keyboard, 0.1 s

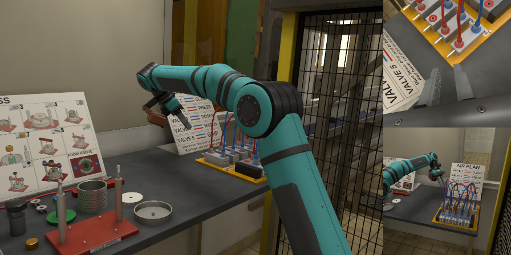R -5 257 1156, 60 79 12, 23 -2 -97, 22. Base. Camera 402, 1 22 97, 100 -4 0

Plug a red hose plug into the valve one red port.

> a17 f3 s15 q2
